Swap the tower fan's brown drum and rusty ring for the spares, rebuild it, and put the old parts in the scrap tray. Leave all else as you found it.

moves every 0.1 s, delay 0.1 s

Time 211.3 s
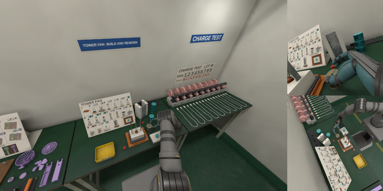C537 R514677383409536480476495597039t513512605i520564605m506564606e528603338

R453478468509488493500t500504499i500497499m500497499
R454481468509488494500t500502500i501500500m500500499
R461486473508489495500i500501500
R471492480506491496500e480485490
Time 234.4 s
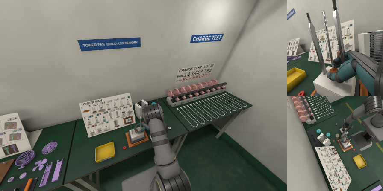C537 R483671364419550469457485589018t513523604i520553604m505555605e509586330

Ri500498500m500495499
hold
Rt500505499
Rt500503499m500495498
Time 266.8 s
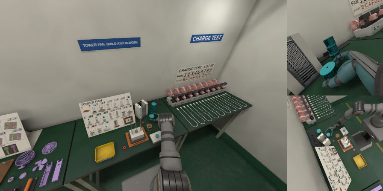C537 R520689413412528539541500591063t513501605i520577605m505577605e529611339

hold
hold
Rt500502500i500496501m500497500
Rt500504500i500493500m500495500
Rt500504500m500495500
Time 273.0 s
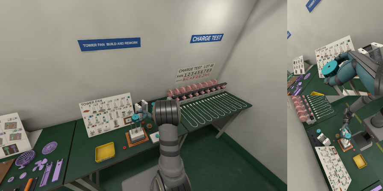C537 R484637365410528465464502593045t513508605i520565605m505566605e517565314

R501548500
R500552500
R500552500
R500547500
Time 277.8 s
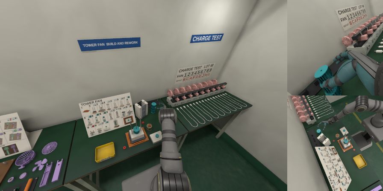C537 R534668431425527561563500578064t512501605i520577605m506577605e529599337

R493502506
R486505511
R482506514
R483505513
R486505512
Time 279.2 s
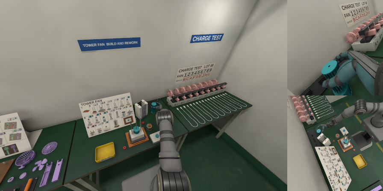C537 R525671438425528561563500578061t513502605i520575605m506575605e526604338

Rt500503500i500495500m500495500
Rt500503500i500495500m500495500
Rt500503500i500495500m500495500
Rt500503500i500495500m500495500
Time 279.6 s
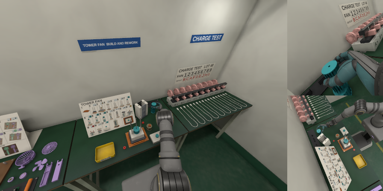C537 R525671438425528561563500578050t513506605i520568605m506568605e526604338

Rt500503500i500495500m500495500
Rt500499500i500495500m499500500
Rt500503500i500499500m500499500
Rt500508500i499498500m500497499
Rt501513499i499497499m500494498
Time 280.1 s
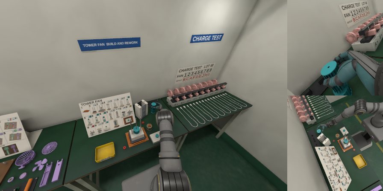C537 R525671438425528561563500578047t513505605i520564606m505566606e526604338

Ri499496499
R500499500t501512499i500494499m500494499
R500493501t500511499
R500485500500499500500
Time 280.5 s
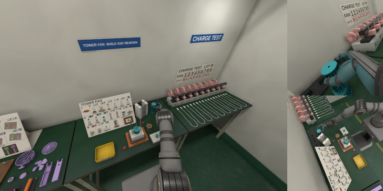C537 R525671438425528561563500578045t513507605i520565605m505565605e526604338

R498476495500498500500
R495469489500495500500
R490459482500492500500e494462488
R486452475500489500500
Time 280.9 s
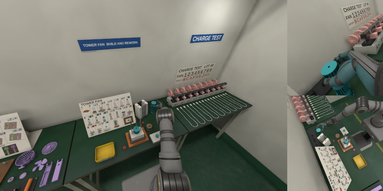C537 R525664437424527559561500579045t513507604i520564605m506565605e526598337

R483449469500487500500
R480451465500485500500
R477458459500482500500
R474466454500479500500
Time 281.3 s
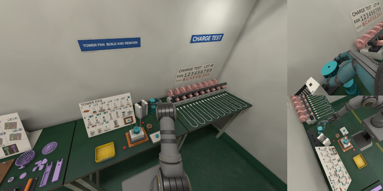C537 R519648427417528548550500587045t513507604i520564605m506565605e524583330

R472472451500478500500
R471475450499477500500
R471476449499477501500
R471476448499476501500
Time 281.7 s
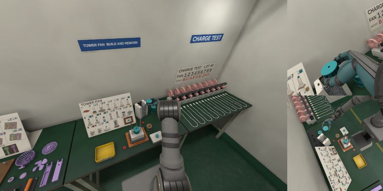C537 R509637410408528527528500596045t513507604i520564605m506565605e524571321

R471476449500477500500
R470476449500477500500
R470476449500477500500
R470478449500476500500
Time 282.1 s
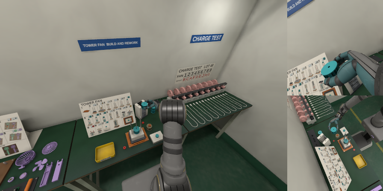C537 R498628389404528499499500600045t513507604i520564605m506565605e523562310

R470483449500476500500
R471490450500477500500
R476498460499481501500
R484503473500487501500
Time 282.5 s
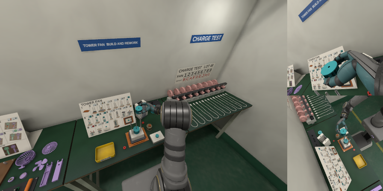C537 R488622371408528474472500596045t513507604i520564605m506565605e523558304

R491505486500493500500
hold
R498502498500498500500
hold
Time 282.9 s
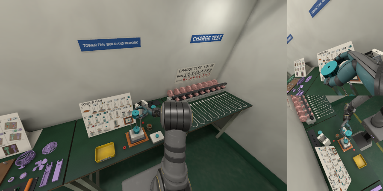C537 R485624365410528466464500593045t513507604i520564605m506565605e522558304

R500500500
hold
hold
R501504501500500498500t501512500
R502508501500500497500
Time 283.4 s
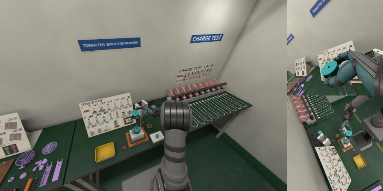C537 R484624365410528465464500593045t513507604i520564605m506565605e522558304

R502509501501500497500
R502509501
R501508500
R500507500
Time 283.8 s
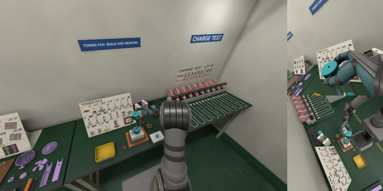C537 R485627365411531465464500593045t513507605i520564605m506565605e522559306

R500506500
R500505501
R500504501
R500503501
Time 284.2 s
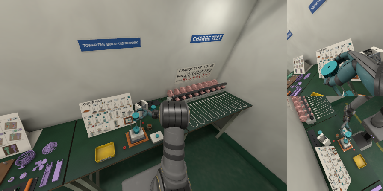C537 R485629365411531465464500593045t513507605i520564605m506565605e522560307

hold
R501501500
hold
hold
hold
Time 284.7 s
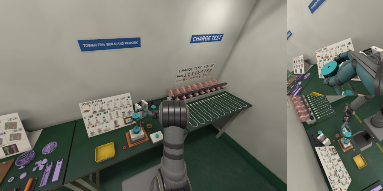C537 R485630365411531465464500593045t513507605i520564605m506565605e522560307

R499509501
R498519501
R497529502
R498535502
R499543501e495524528
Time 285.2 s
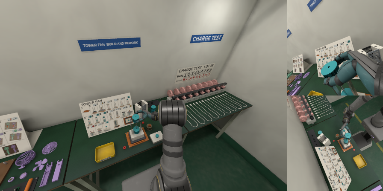C537 R485635365411531465463500593045t513507605i520564605m506565605e522563311

R500548500e495529531
R500547500
R500541500
R500532500
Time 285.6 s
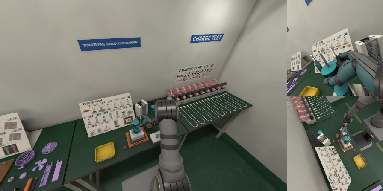C537 R484652365411530465463500593045t513507605i520564605m506565605e520574324

R500523500
R500513500
hold
R501501500500501499500
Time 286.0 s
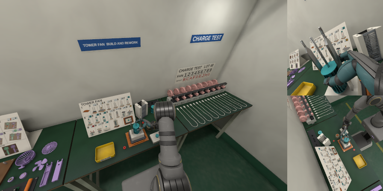C537 R484660365411530465463500593045t513507605i520564605m506565605e521579327

hold
R500500500
hold
Rt501509499i499496499m499495499
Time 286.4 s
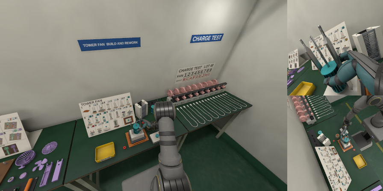C537 R484660365411531466464500593045t513507605i521564605m506565605e520578327

Rt500503500i500499500m500498500
Rt500499500i500501500m500501500
Rt500499500i500501500m500502500
Rt500498500i500502500m500502500
Rt500498500i500503500m500503500
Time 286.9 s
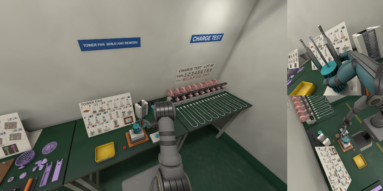C537 R484660365411531466464500593048t514505605i521566605m506567605e520578327

Rt500495500i500507500m500507500
Rt499493500i500512500m500511500
Rt499495500
Rt499499500
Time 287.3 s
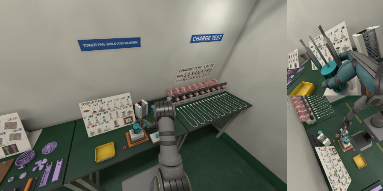C537 R484660365411531466464500593066t513498605i521577605m506577606e520578327

Rt500502500
hold
Ri499500500
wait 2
R512495505i500498500m500499500
R525492511t500505501i500496501m500497500
R536490518500502500500t500501500i500499500m500499500
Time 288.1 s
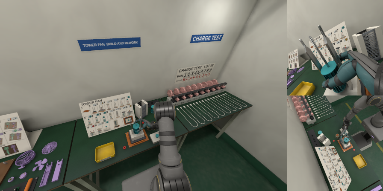C537 R486659366411531466464500593064t513501605i520577605m506578605e522578327

R539493524500506501500t500504500i500498500m500498500
R539499534500513501500t500507500i500497500m500496500
R536506543500520501500t500498500i500502500m500501500
R535511549500525501500
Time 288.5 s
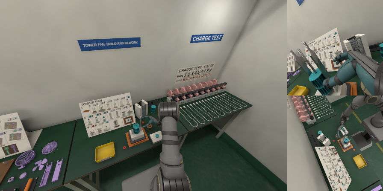C537 R498658374409531472470500595057t513505605i520575606m506575605e526580328

R534513551500527501500t500495499e509516509
R534513552500528501500
R533511552500528500500
R533508552500528501500
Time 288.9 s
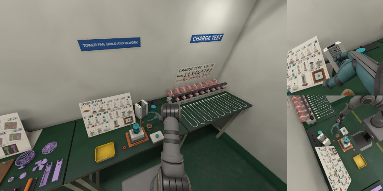C537 R510661392404529500500500600063t513502605i520578606m506577605e530585331

R533506552500527501500
R533511551500526501500
R531517550500525500500
R529525548500525500500
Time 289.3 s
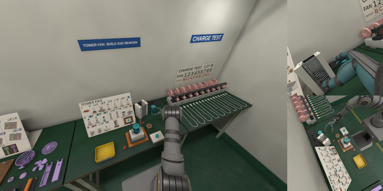C537 R523665413410528532534500594064t513501604i520578606m506577605e533593334

R526529544500525500500
R521528536500521500500
R515523526500516500500
R509514516500510500500
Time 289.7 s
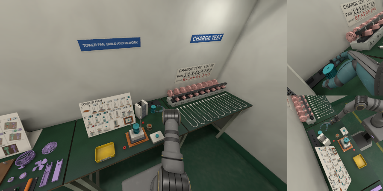C537 R532674428421528555557500582064t513501604i520578606m506577605e534603337

R505507508500506500500
hold
R500501501
hold
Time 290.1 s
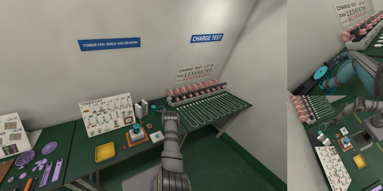C537 R534677431425528560562500578064t513501604i520578606m506577605e534605338

hold
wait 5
R491502504
R483504508
R479506511
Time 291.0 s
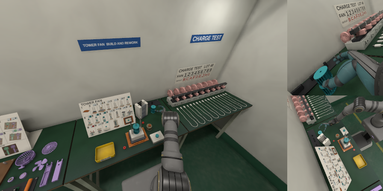C537 R533677432425528560563500578064t513501604i520578606m506577605e534606338

R482505511
R485505510
R487504509
R492503507
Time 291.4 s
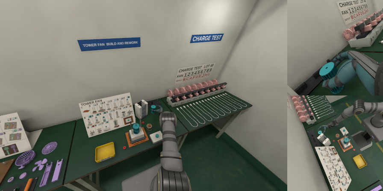C537 R526679436425528560562500578064t513501604i520578606m506577605e531610339

hold
R499500501
hold
hold
Rt500506500i500496500m500495500
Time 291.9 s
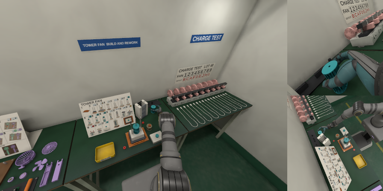C537 R524680437425528560563500578064t513501604i520578606m506577605e530611339

hold
Rt500506500i500496500m500495500
Rt500505500i500496500m500495500
Rt500505500i500496500m500495500
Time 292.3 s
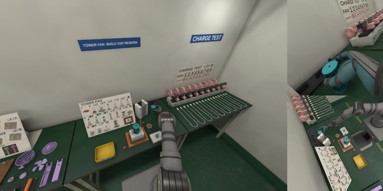C537 R524680437425528560563500578052t513508604i520573605m506571605e530611339

Rt500505500i500496500m500495500
Rt499500500i500496500m500499500
Rt500499500i500495500
hold
Rt500502500i500500499m500499500
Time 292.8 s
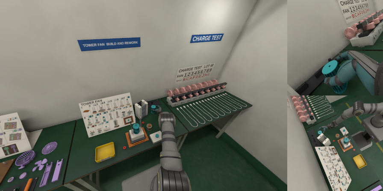C537 R524680437425528560563500578048t513508604i520568606m506569606e530611339

Rt500508500i500499500m500497499
Rt500512499i500497500m500495499
R500495500t500512499i500495500m500494499
R500487500t500511499i500494500m500493499
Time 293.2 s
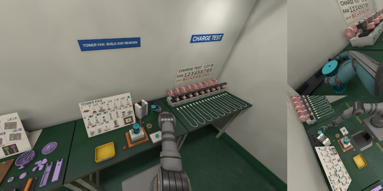C537 R524680437425528560563500578046t513510604i520568605m506569605e530611339

R499473498500499500500t501511499
R496458494500497500500i499494499
R493445488500495500500t501512499m499494499
R490438482500493500500
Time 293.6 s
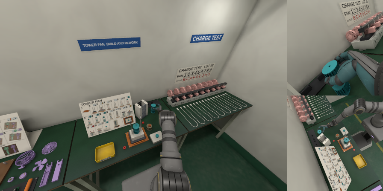C537 R524670436424528559561500579045t513510604i520567605m506568605e529599336

R488437478500490500500
R486437474500488500500
R484444470500486500500
R482455465500485500500
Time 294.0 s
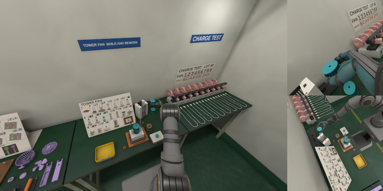C537 R519648428418528550552500585045t513510605i519567605m505568605e529580328

R478468459500482500500
R474478453500479501500
R471481448500476501500
R470480446500475501500
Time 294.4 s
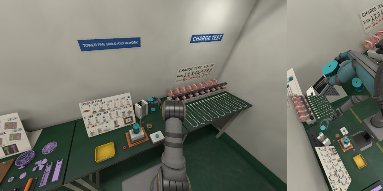C537 R511637413409528532533500594045t513510605i519567605m505568605e528570320

R469477445500475500500
R468476445500475500500
R468475445500475500500
R468475446499475500500
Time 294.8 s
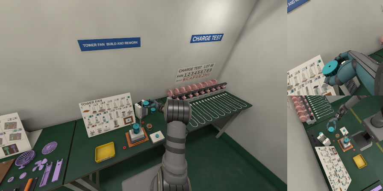C537 R500629393404528505505499600045t513510605i519567605m505568605e528563311

R468478446499475500500
R468484445500474500500
R471493451500477500500
R478501463500482500500t500512499i500495500
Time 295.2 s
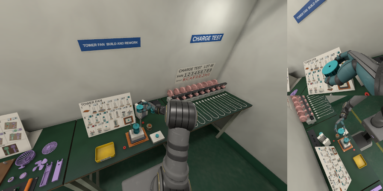C537 R489622373407528478477500597045t513510605i519567605m505568605e526558303

R487504477500489500500
R493504489
R497502495
hold
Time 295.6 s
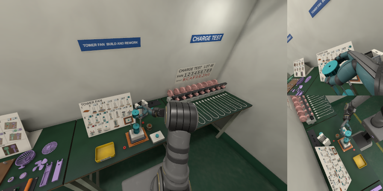C537 R484623365410528467465500594045t513510605i520567605m505568605e525558303

R500500500499499500500
hold
hold
hold
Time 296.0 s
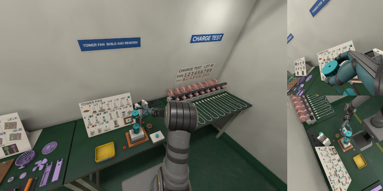C537 R484624364410528465464500593045t513510605i520567605m505568605e525558303

R501505500500500502500
R501510499
R501512499500500502500
R501511500
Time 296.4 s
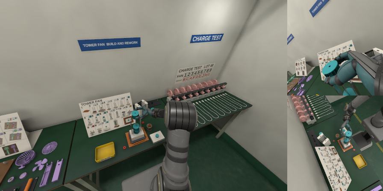C537 R484626364410526465464500593045t513510605i520567605m505568605e526559305

R501510500
R501508500
R500506500
hold
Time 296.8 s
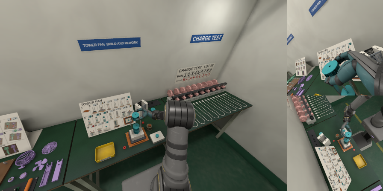C537 R485629364410526465464499593045t513510605i520567605m505568605e526560307

hold
R500501501
hold
hold
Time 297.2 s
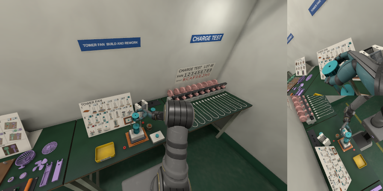C537 R484630364410526465464499593045t513510605i520567605m505568605e526560308

hold
R501509500
R501519500e497509514
R501529500
R500535500
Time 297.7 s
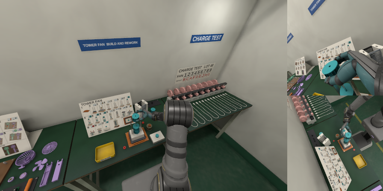C537 R485634364410526465464499593045t513510605i520567605m505568605e525563312

R500538500
R500537500
R500531500
R500523500
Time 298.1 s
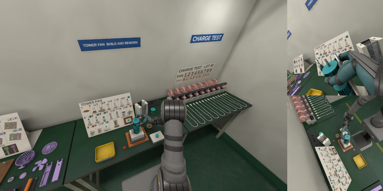C537 R485646364410526465464499593045t513510605i520567605m505568605e526570320

R500513500t499512498m501494499
hold
hold
hold
